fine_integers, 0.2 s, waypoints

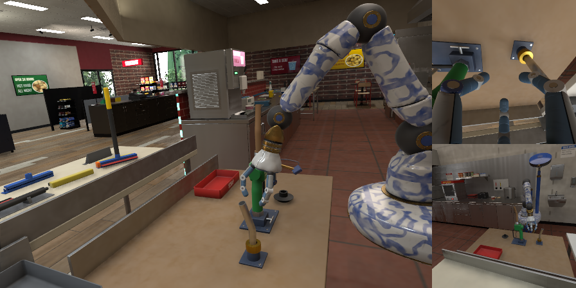R 487 120 163, 26 16 -95, 40 88 25, 60, tips 0 -38 147, 33 19 147, -33 19 147. Base. Camera 280 871 527, 40 -89 -24, -92 -39 -8
48737,11974,16313,6424,28321,3131,5974,0,-3762,14698,3290,1932,14660,-3260,1921,14678,0,0,0

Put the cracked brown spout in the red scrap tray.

49379,7902,24313,9471,24037,-278,5985,0,-3764,14708,3318,1974,14654,-3295,1945,14670,-9,-20,-9
